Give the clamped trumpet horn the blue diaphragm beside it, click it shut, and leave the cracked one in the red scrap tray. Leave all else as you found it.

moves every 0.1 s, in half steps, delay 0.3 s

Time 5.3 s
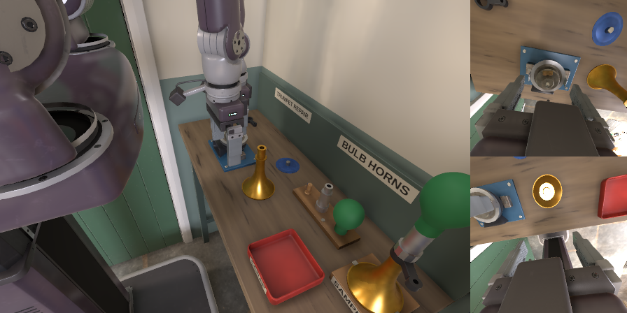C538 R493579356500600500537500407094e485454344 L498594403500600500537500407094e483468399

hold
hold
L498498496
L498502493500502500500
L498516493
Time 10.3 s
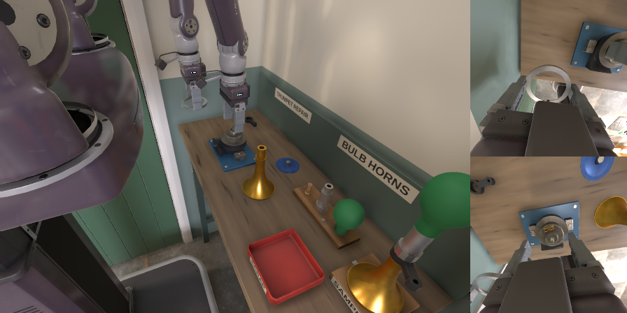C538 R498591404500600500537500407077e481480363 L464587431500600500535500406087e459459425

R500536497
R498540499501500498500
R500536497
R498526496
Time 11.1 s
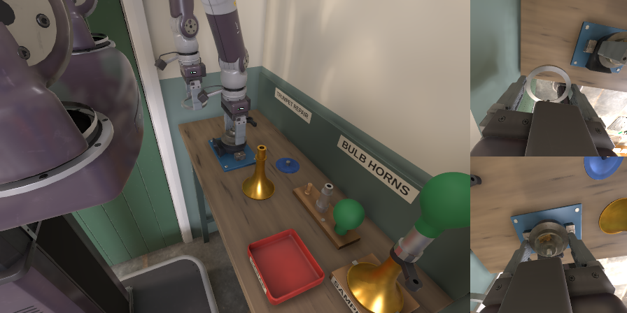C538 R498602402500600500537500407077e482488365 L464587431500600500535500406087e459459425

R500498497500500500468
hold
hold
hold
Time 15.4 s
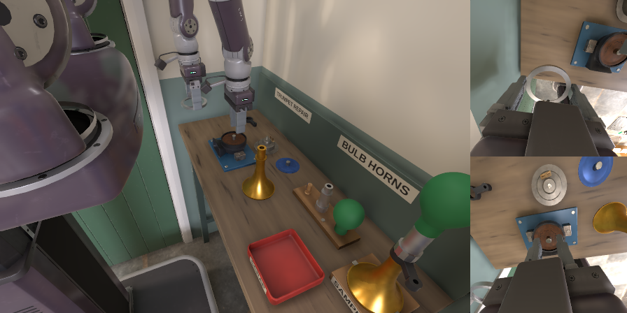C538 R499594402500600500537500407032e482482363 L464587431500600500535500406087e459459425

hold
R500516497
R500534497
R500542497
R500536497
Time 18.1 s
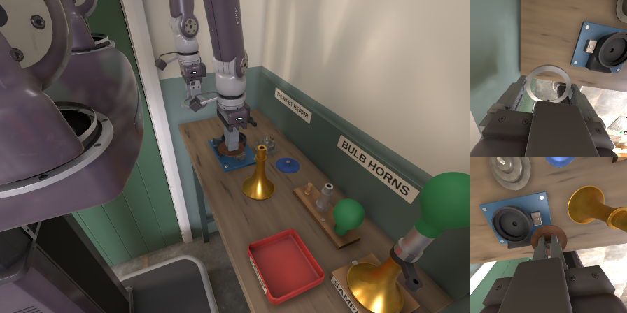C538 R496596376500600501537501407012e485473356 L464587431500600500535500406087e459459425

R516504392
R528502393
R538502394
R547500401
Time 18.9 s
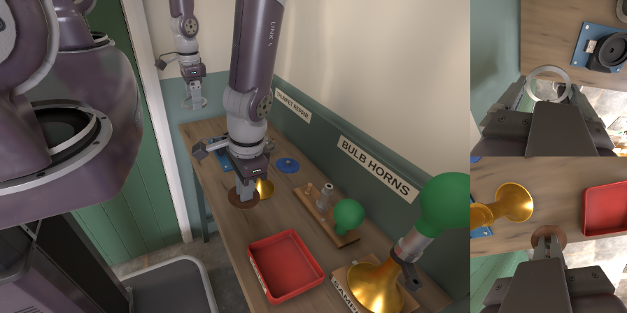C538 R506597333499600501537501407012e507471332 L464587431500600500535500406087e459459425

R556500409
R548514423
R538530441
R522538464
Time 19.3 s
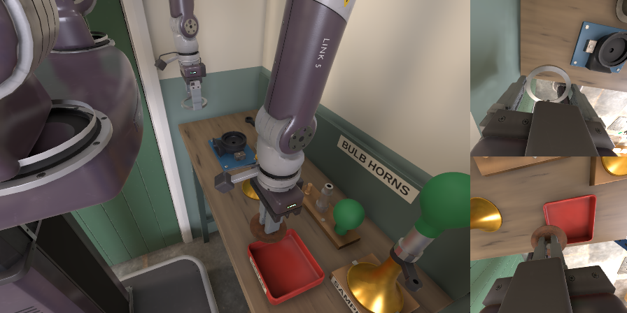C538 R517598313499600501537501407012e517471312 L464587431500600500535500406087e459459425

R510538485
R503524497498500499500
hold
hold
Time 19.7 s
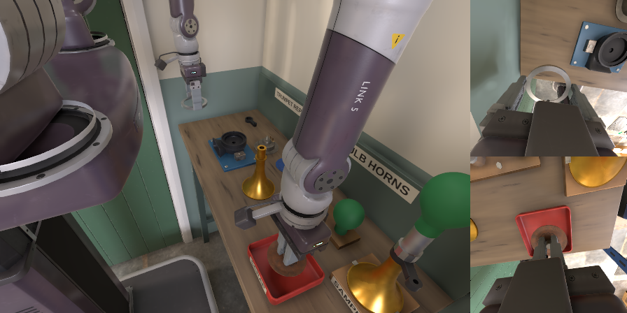C538 R522605305499600501537501407012e521478304 L464586431500600500535500406087e459459425

hold
R498518499
R498538499
R498542499
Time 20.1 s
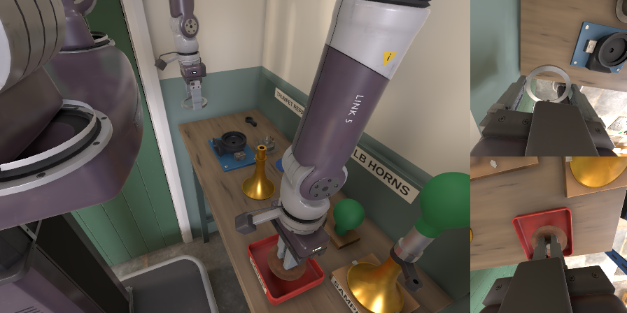C538 R522606305500600500537500407012e522479304 L464586431500600500535500406087e459459425

R498534499
R498520499
hold
hold
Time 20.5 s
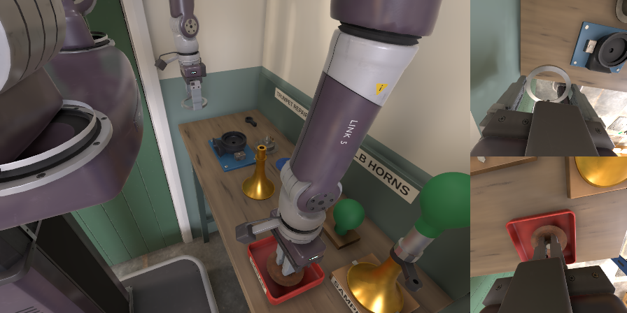C538 R523614305500600500537500407012e524487305 L465587431500600500535500406087e459459425

hold
R498498499
hold
hold
hold
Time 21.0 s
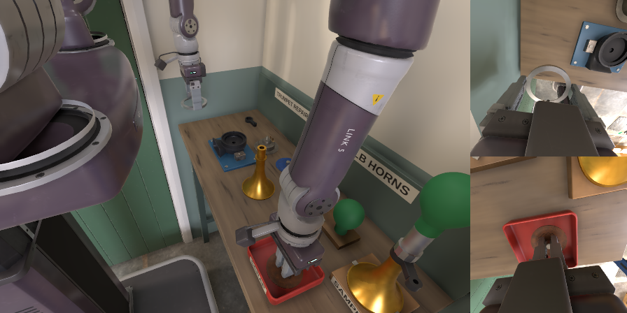C538 R523615305500600500537500407012e524488305 L464587431500600500535500406087e459459425

R498500499500500500516
hold
hold
hold
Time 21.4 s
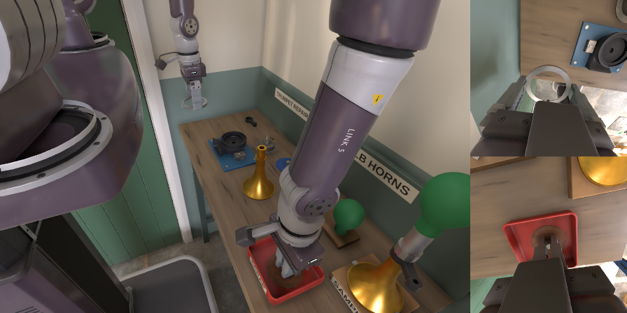C538 R523615305500600500537500407017e524488305 L464586431500600500535500406087e459459425

R500496500
R498478499
R497454500
R497432503
R499418507
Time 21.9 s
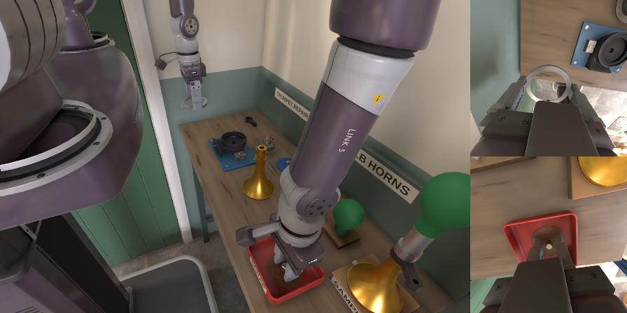C538 R523613305500600500537500407028e523486305 L464586431500600500535500406087e459459425

R506432531500502500500
R512458559500504500500
R517484584500506500500
R522496600502506501500
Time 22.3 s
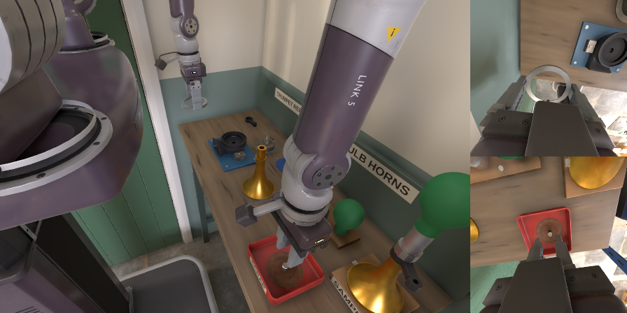C538 R523599307500600500536500407028e519472307 L464586431500600500535500406087e459459425

R524502610502506501500e479512576
R524502613500506500500e476516573
R521502613500506500500e477522569 Le502500501
R523500614501508498500
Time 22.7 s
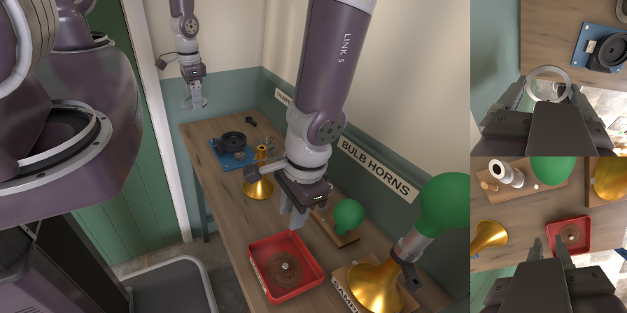C538 R528597327500600500532500405028e515472321 L465587431500600500535500406087e459459425

R521502613503508500500
R523502611503506500500
R523504611503506500500
R523504611503508500503
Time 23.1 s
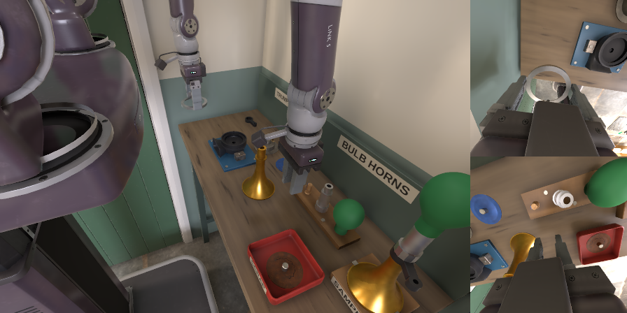C538 R533598350500600499527499404028e511477335 L464586431500600500535500406087e459459425

R521502605503506500500
R520502596503506500504
R514510571
R508520540
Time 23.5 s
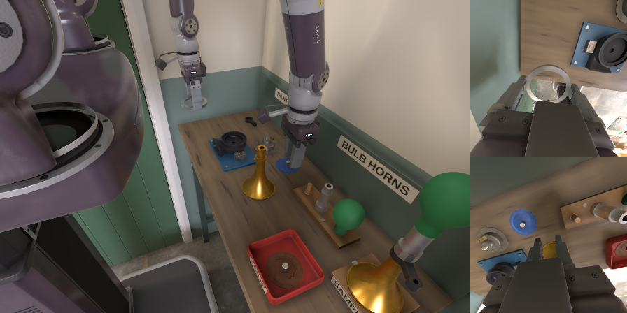C538 R538599373500600499523500403028e508485345 L464587431500600500535500406087e459459425

R503530518501502498500
R501536506
R498528499
R500512497
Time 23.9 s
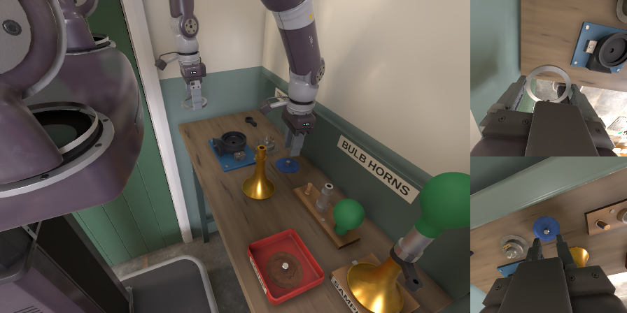C538 R540603384500600500520500402032e507495350 L464587431500600500535500406087e459459425

hold
hold
R498516499
R497536500
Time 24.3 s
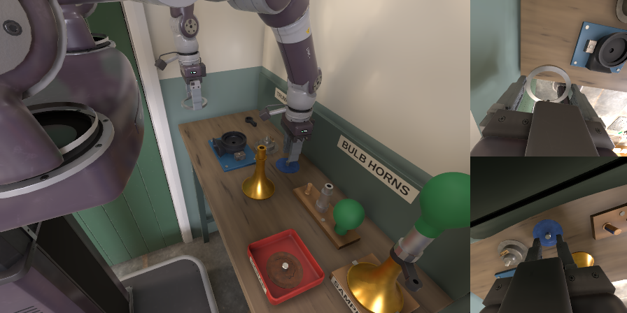C538 R540607384500600500520500402032e507499350 L464587431500600500535500406087e459459425

R497542500
R498534499
R498520499
R498508499
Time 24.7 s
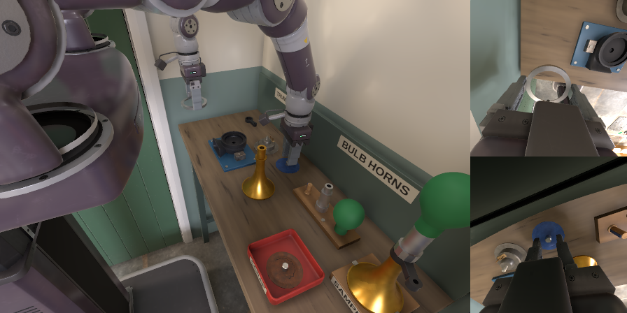C538 R540613385500600500520500402032e507505350 L464587431500600500535500406087e459459425

hold
R500498497
R500498497500500500477
hold
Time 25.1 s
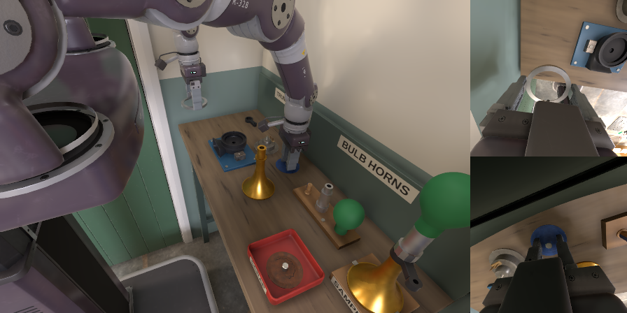C538 R540616385500600500520500402032e507508350 L464587431500600500535500406087e459459425

hold
hold
hold
R500498497500500500497
R500498497500500500497
R500498497500500500505
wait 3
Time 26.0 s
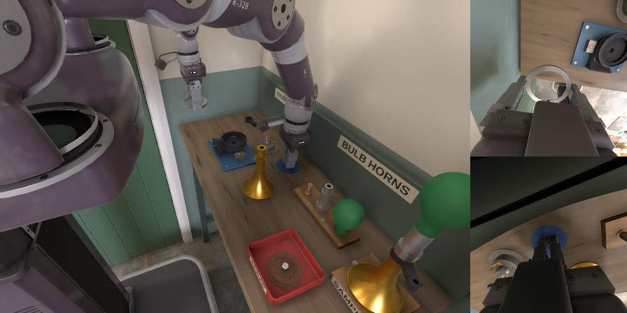C538 R540616385500600500520500402012e507508350 L464587431500600500535500406087e459459425

R493478499
R486454504
R474432510500498500500
R456424513500496500500
R437430523502494501500
R421448531500490503500
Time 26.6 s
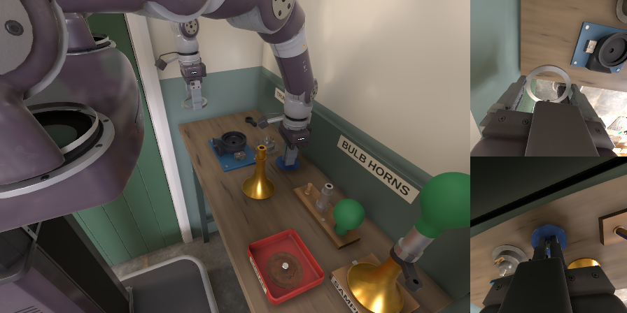C538 R538610386501600500520500402012e505499351 L464587431500600500535500406087e459459425

R410468535499488502500
R404484538499488502500
R403492537499488502500
R406496537502488501500
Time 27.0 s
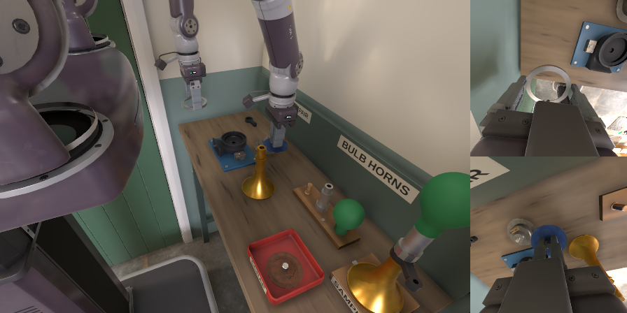C538 R525597391501600501526500403012e496486356 L464587431500600500535500406087e459459425

R418498531502490501500
R434506524502492501500
R460516514
R481526505500498500500
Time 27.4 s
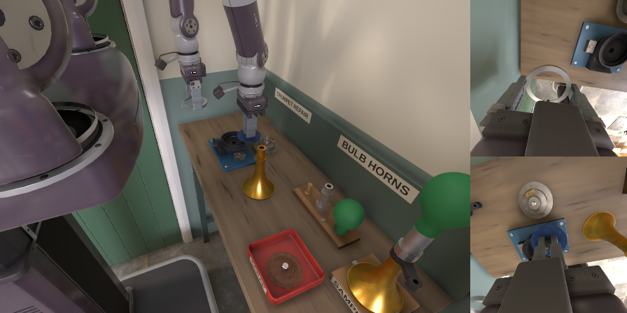C538 R505596399501600500534500406012e485484362 L464587431500600500535500406087e459459425

R494518501
hold
R500498497
hold
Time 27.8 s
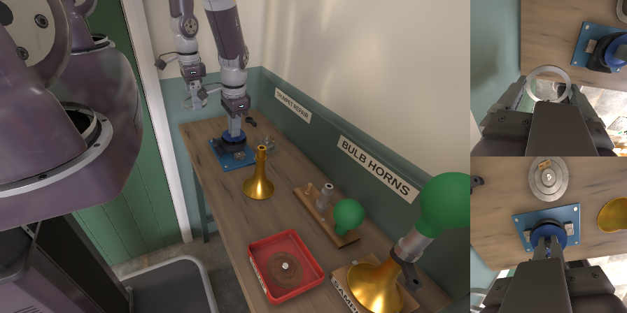C538 R498600402500600500537500407012e482488364 L464587431500600500535500406087e459459425

hold
hold
hold
R500502500
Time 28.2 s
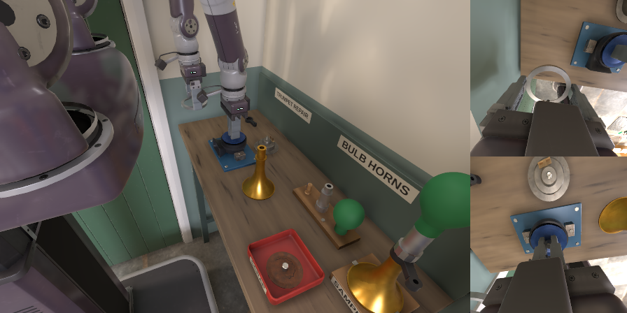C538 R498601402500600500537500407012e482488364 L464587431500600500535500406087e459459425

R500504500
R500506497
R498508496
R498510496
R500508497
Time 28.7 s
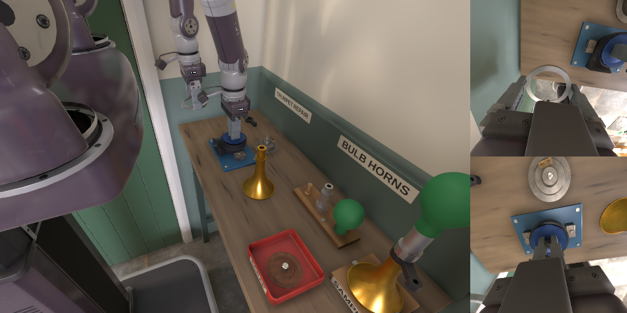C538 R498602402500600500537500407012e482489364 L464587431500600500535500406087e459459425

hold
hold
R498500499502500501516
hold
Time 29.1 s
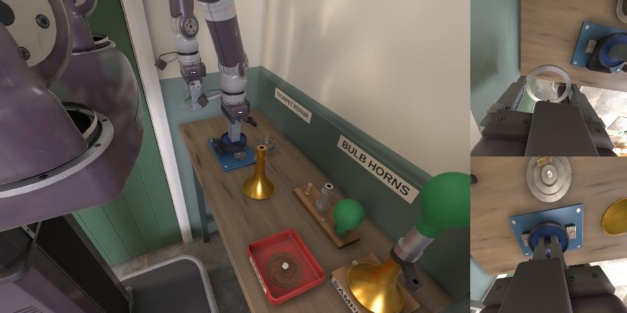C538 R498603402500600500537500407012e482490364 L464586431500600500535500406087e459459425

hold
hold
R500494497
R500476497
R504460498
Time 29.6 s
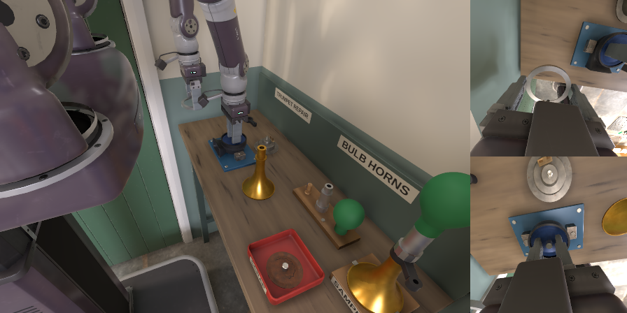C538 R498604402500600500537500407028e482490364 L464587431500600500535500406087e459459425

R519464502
R537478505
R562498509
R578516512498500499540
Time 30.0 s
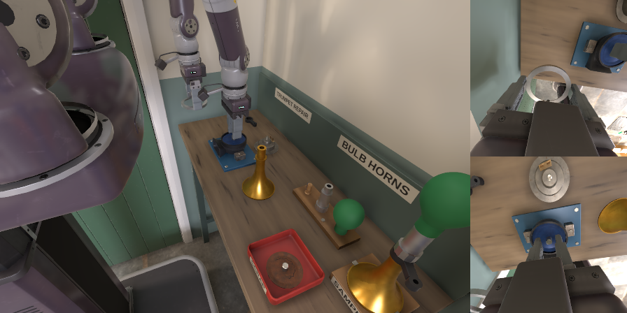C538 R500598403500600501537501407028e483486363 L464586431500600500535500406087e459459425

R587524514498500499540
R584524514500500500540
R566518510
R545512505
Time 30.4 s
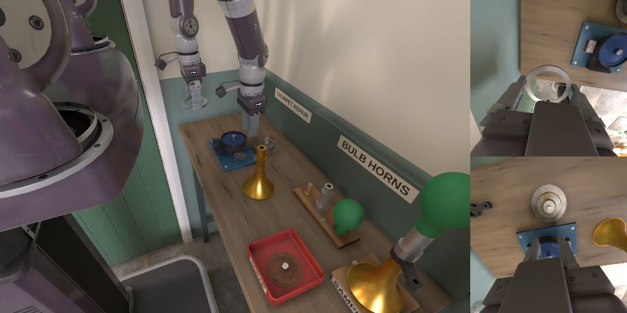C538 R515600406500600500537500407067e491495362 L464587431500600500535500406087e459459425

R522506502
hold
R500498497
hold
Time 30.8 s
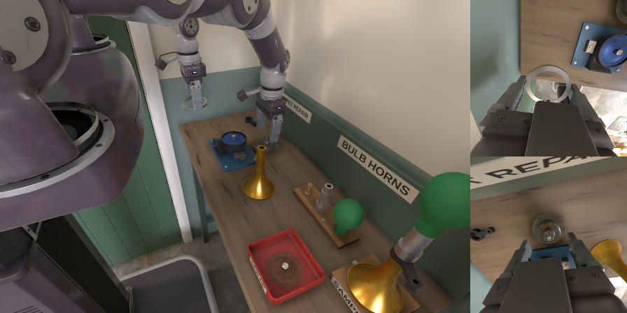C538 R526603408499600500536500407076e495506360 L464587431500600500535500406087e459459425

R500500497
R498512499
R498526499
R497536497
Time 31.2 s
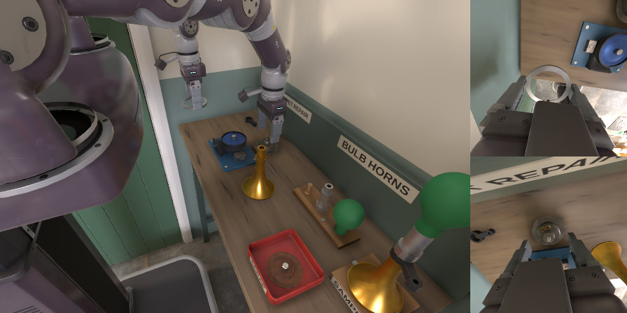C538 R526603408500600500537500407076e495506360 L464587431500600500535500406087e459459425

R498540496
R500536497
R500526497
R500514497
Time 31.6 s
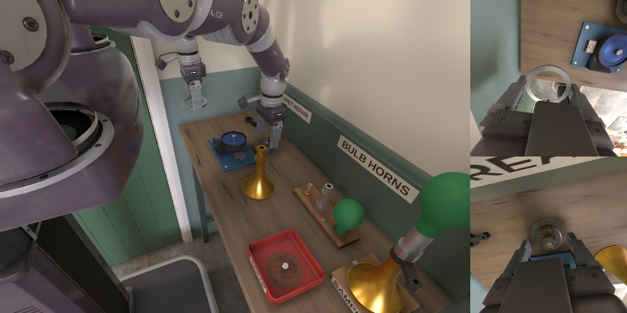C538 R526611408499600500537500407076e495514360 L464587431500600500535500406087e459459425

R498506499
R498500499
hold
R498498496501500498469
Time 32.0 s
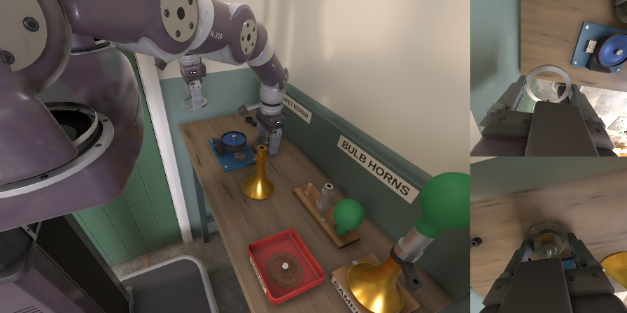C538 R526615408499600500536500407076e495520359 L464587431500600500535500406087e459459425

hold
hold
hold
hold
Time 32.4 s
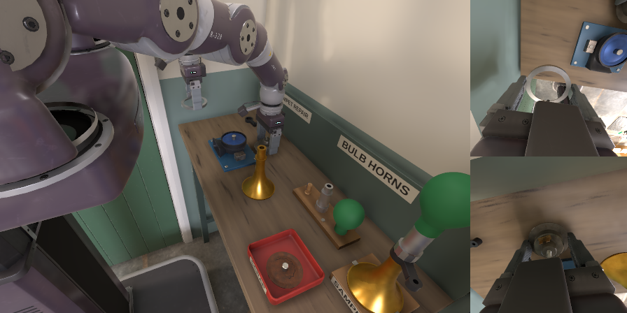C538 R526615408500600500537500407055e495519359 L464587431500600500535500406087e459459425

hold
R497478497
R493454496
R484428497
R472414493
R453416488
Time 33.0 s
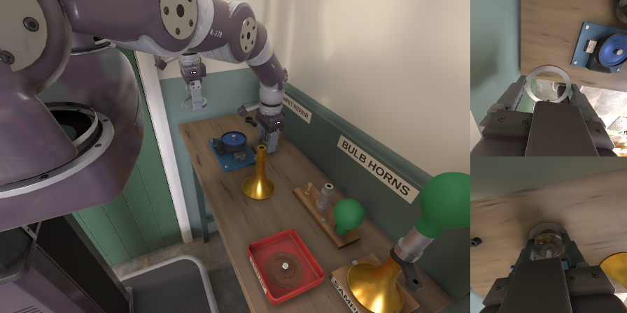C538 R526612408500600500537500407055e495513360 L464587431500600500535500406087e459459425

R433432484
R416456480
R410478481
R420498481
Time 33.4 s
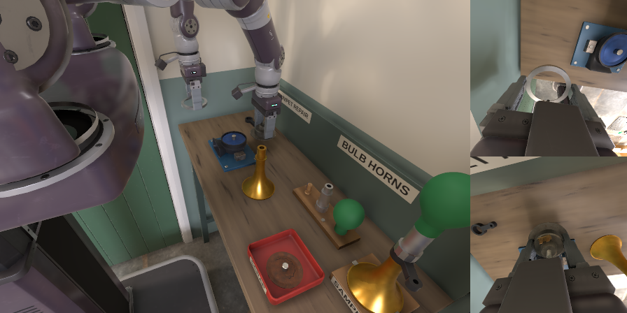C538 R518597406501600501536501407055e491491361 L464587431500600500535500406087e459459425

R437510485
R464522491
R482528493
R494518495
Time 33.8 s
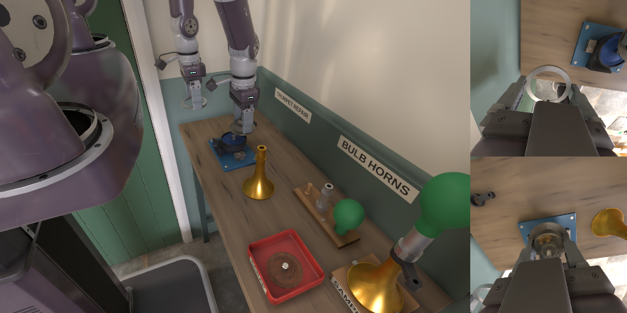C538 R501594403501600500537500407055e482483362 L464587431500600500535500406087e459459425

R498504499
hold
hold
R498498496
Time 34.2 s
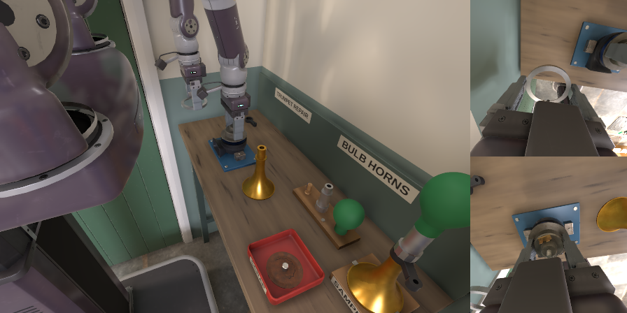C538 R498598402500600500537500407055e482486363 L465587431500600500535500406087e459459425

R498500496
R500502497
R500504497
R500506497
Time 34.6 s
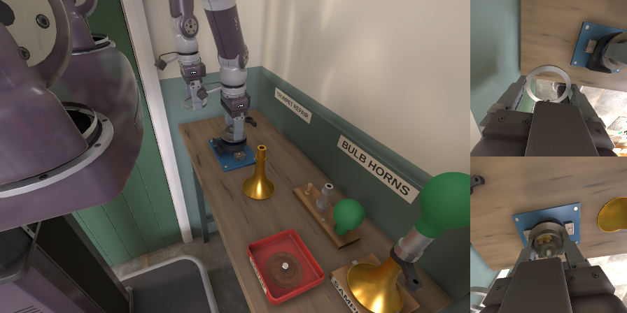C538 R498599402500600500537500407055e482486363 L464587431500600500535500406087e459459425

R498506499
R498506499
R498506499
R500506497
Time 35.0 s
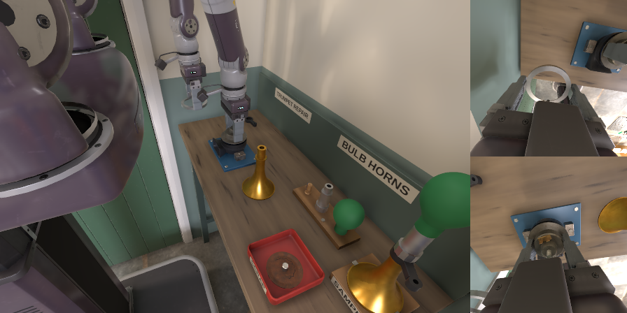C538 R498600402500600500537500407055e482488364 L464587431500600500535500406087e459459425

R500502497
hold
hold
R500500497500500500517
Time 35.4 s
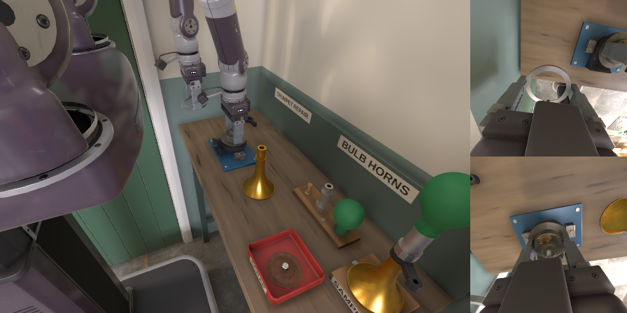C538 R498602402500600500537500407055e482489364 L464586431500600500535500406087e459459425

hold
hold
hold
R497490497
R497468497
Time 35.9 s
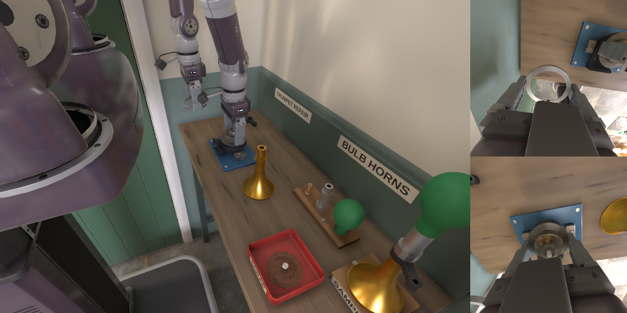C538 R498602402500600500536500407072e482489364 L464587431500600500535500406087e459459425

R500446497
R499432494
R498438480
R496456458
R495478434 L510498488501500498500
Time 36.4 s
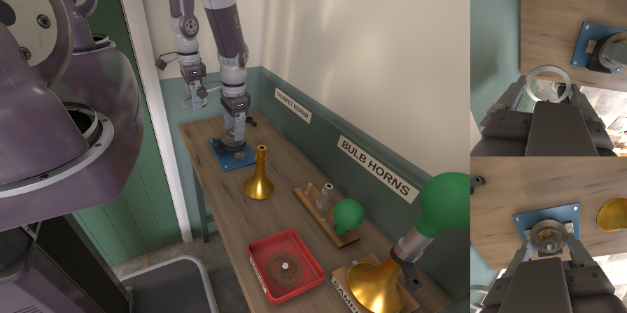C538 R498594402500600500537500407072e481481362 L464587431500600500535500406087e459459425

R494492412 L527498473503500497500
R493498398 L548498454504500493500
R492500396 L567500436504500488500
R493500398e517470473 L579500425503500487500e535504467
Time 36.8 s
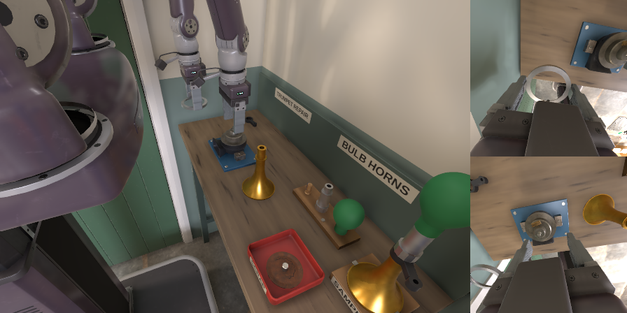C538 R497587392500600500537500407072e482470356 L466587430501600500535500406087e461459423

R493500404 L583500421503500487500
R493498420 L582500422506500487500
R494498438 L575502427504500488500
R495498462 L561516441502500488500
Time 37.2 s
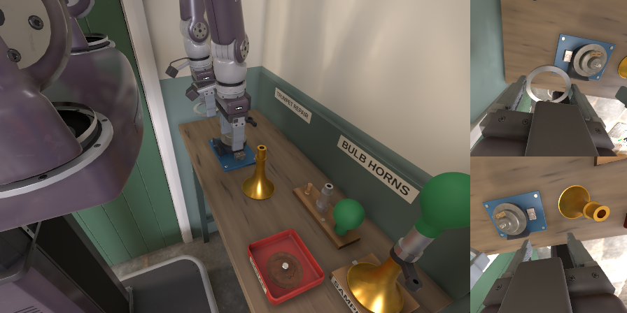C538 R496587371500600501536501407072e485464350 L481587417508600503535500406087e471460409

R497500485 L540540463
L520552482499500494500
L508550494
R498498499 L500536497
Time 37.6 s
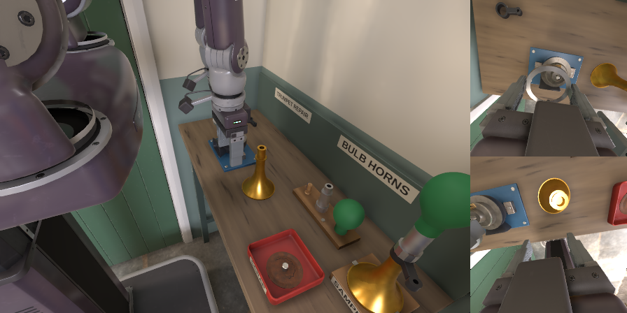C538 R495587360500600501537501407072e486462346 L495589404515599506535501406087e478465397

L497516497
hold
L498498499
hold
